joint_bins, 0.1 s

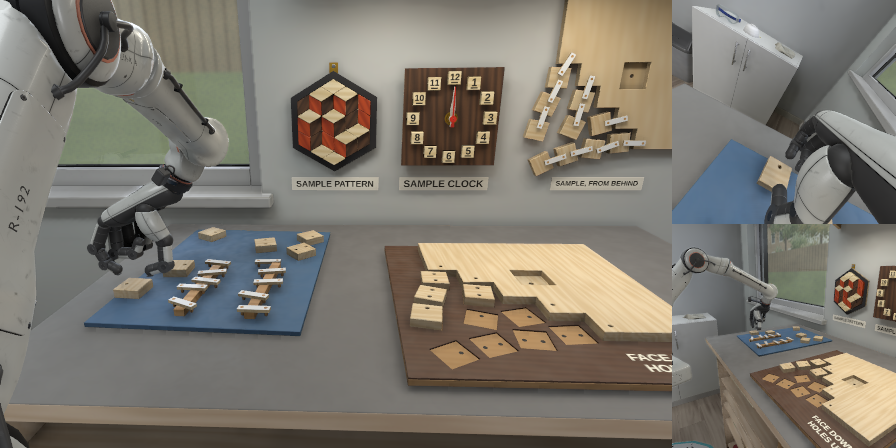R joints 17 35 82 17 84 -121, 663 -30 43, -11 6 -99, 41 91 1, 28, tips 23 32 154, 23 102 157, 9 62 105, -14 57 94, -30 56 85. Torso joints 524. Base. Camera -145 -185 389, 90 -28 -32, -30 -95 -1

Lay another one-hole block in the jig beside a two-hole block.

127 130 127 128 128 129 53 128 128 128 128 128 128 128 128 128 128 128 128 128 128 128 128 128 128 128
